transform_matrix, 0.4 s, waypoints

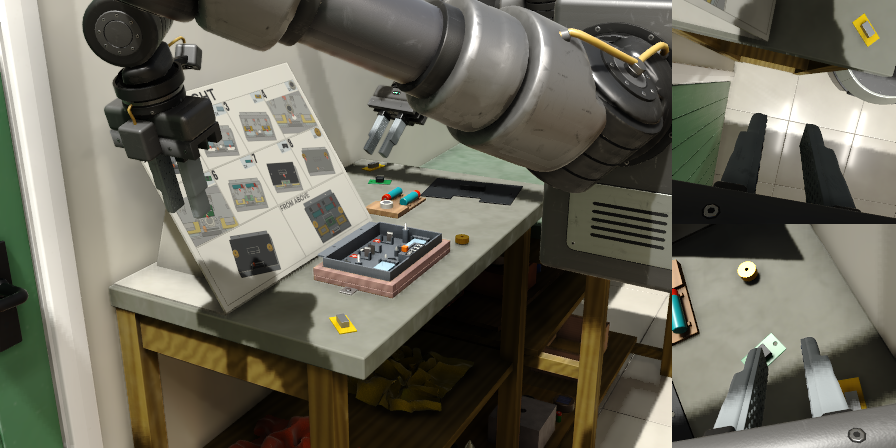R 661 -346 55, 10 67 -73, 99 -16 -1, 27. L 474 329 186, 2 -26 -97, -100 -5 -1, 27. Base. Camera -169 944 486, 55 -76 -35, -82 -58 -3
right matrix: 0.128 0.986 0.104 0.661 0.721 -0.165 0.674 -0.346 0.681 -0.011 -0.732 0.055; gripper: 0.027
left matrix: 0.048 -0.999 0.018 0.474 -0.965 -0.051 -0.259 0.329 0.260 -0.005 -0.966 0.186; gripper: 0.027
base: 0.000 0.000 0.000

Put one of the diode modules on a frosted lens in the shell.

right matrix: 0.139 0.981 0.138 0.698 0.694 -0.196 0.693 -0.390 0.706 0.000 -0.708 0.052
left matrix: 0.048 -0.999 0.017 0.474 -0.965 -0.051 -0.259 0.329 0.259 -0.004 -0.966 0.186
